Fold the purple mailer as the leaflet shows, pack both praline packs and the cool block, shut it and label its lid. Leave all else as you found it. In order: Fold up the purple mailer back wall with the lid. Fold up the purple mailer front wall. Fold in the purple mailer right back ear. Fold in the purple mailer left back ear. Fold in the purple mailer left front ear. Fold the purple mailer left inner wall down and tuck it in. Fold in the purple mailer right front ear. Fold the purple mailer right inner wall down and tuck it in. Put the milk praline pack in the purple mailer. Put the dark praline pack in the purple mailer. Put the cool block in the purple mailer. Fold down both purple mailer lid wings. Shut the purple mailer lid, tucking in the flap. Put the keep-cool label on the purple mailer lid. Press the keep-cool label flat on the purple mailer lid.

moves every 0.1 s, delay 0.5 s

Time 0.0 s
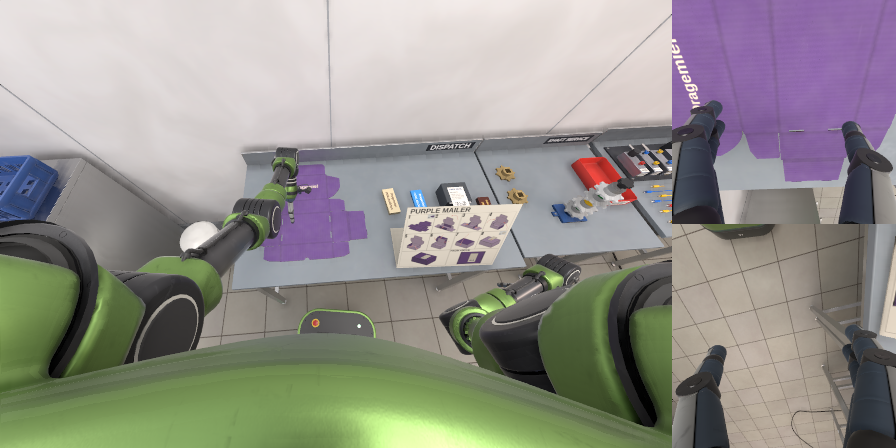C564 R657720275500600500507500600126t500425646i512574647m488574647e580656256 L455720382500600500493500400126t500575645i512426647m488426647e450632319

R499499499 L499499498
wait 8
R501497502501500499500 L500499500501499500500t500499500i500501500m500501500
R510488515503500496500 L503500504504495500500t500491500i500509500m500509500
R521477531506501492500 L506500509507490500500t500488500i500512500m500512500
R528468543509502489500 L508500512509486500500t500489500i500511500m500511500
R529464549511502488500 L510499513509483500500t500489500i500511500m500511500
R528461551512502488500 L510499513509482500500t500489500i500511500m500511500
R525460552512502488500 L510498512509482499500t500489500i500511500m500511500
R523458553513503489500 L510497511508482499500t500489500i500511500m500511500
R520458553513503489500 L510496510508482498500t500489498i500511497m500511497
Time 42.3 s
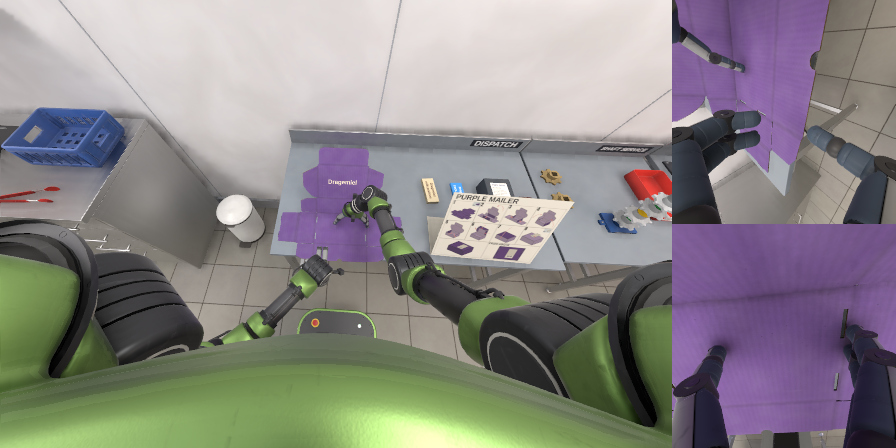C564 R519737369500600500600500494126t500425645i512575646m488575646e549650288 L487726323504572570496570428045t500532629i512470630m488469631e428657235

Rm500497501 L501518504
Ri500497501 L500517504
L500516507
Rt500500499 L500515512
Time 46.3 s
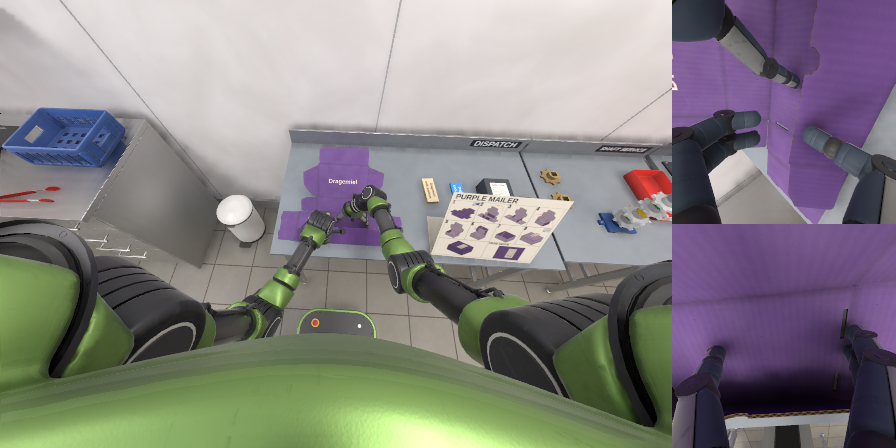C563 R519737370500600501600500493126t500424645i512574647m488574647e549649290 L490726363504573569497569427041t500528628i512470630m488469631e449660262

hold
Lt500511503
hold
Rt500504501m500495501
hold
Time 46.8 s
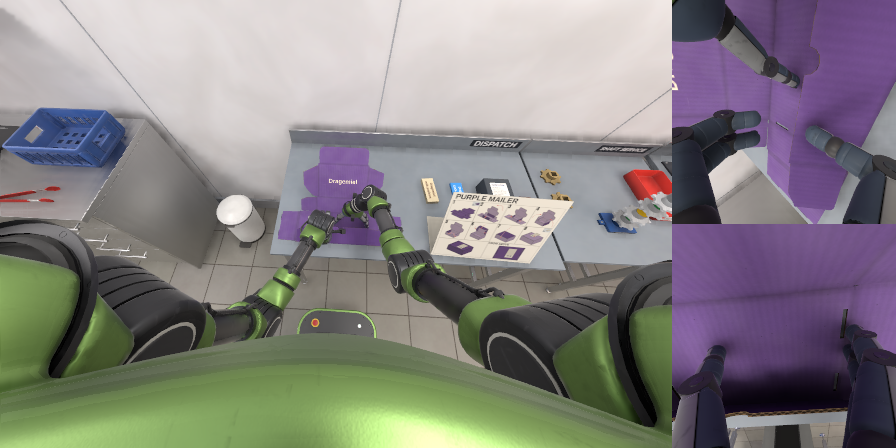C563 R519737370500600501600500493126t500425646i512574647m488574647e549649290 L490726363504573568497569427045t500531629i512470630m488469631e450660262

hold
Lt500509504
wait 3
Rm500494502 L499504499502500501500t500508503
L499496491506500500500
L499487481511500500500
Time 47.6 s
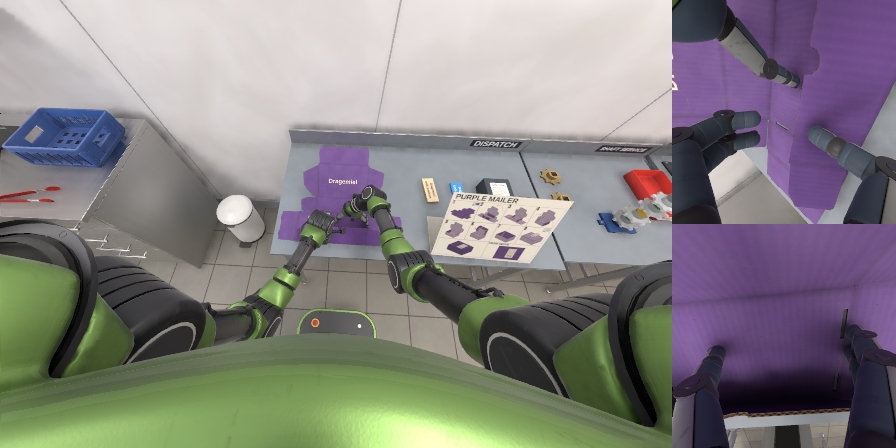C563 R519737370501600501600499493126t500425645i512574647m488574646e549649290 L490725363504573568497568427046t500533629i512470630m488469631e450660262

L498483470513500500500t500506502
Rt500504502 L498483461511500500500t500502501
Rm500494503 L498491454505500500500t500499500
L498499453500500500500t500497499
Ri500495502 L498503465t500494498
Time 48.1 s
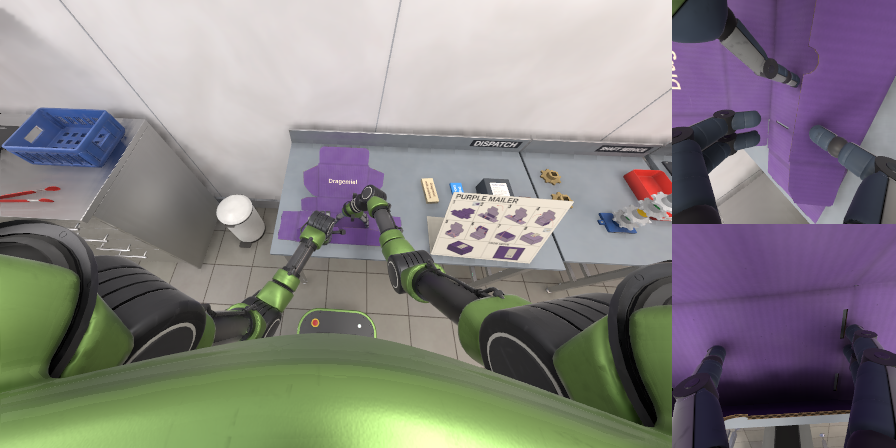C564 R519737370501600501600499493126t500425645i512574647m488574646e549649290 L490724361504571570496570429049t500536631i512470630m488469631e449660261

Lt500494497
Lt500495498
Rt500504502
hold
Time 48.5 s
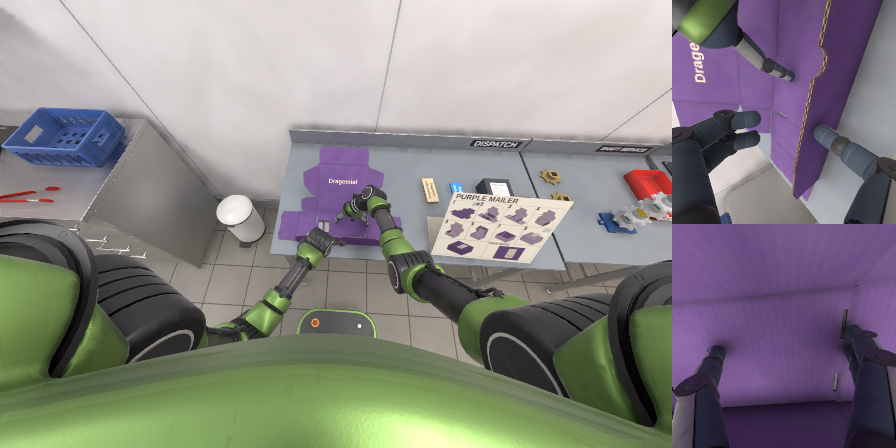C563 R519737370501600501600500493126t500425645i512574647m488574646e549649289 L489720349504564577497577436052t500539633i512470630m488469631e442660248

hold
hold
hold
L501501500
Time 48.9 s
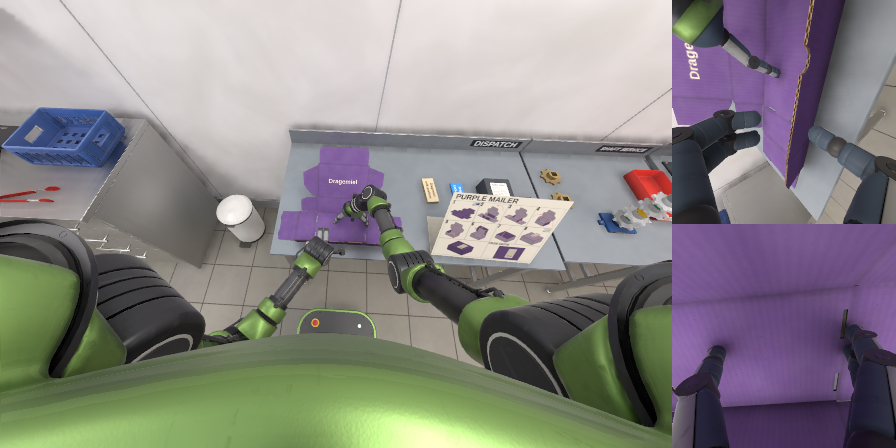C564 R519737370501600501600500493126t500425645i512574647m488574647e549649290 L489721342504565576497576435046t500533630i512470630m488469631e437659242

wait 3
R501499497t500506501i500493501m500492501 L499497497497488495500
R502489498t500513500i500487500m500487500 L498494494494475490500
R503480499500498501500t500512500m500488500 L499490493492464485500
R506473501t500510499i500490499m500490499 L502489492492460483500
R512472503502497501500t500510499i500490499m500490499 L508487496492460481500
R519475505502496501500t500511500i500489500m500489500 L516486504493461480500
R525482509503494501500t500512500i500488500m500488500 L522489517493462478500
